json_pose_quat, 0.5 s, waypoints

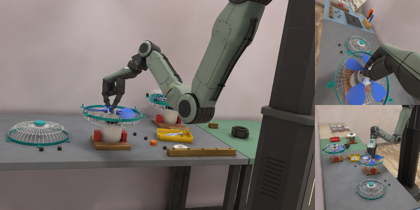R 623 -36 181, -1 6 -100, 94 34 1, 0, tips 19 44 149, 22 69 150, 8 54 76, -14 52 67. Base. Camera -369 885 466, 62 -76 -20, -75 -65 12
{"arm": {"position": [0.623, -0.036, 0.181], "rotation": [0.023, -0.575, -0.817, -0.024], "gripper": 0.000, "thumb": [0.019, 0.044, 0.149], "index": [0.022, 0.069, 0.150], "middle": [0.008, 0.054, 0.076], "ring": [-0.014, 0.052, 0.067]}, "base": [0.000, 0.000, 0.000]}

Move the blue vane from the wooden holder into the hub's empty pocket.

{"arm": {"position": [0.621, -0.033, 0.172], "rotation": [0.029, -0.567, -0.823, -0.028], "thumb": [0.021, 0.057, 0.145], "index": [0.023, 0.057, 0.146]}}
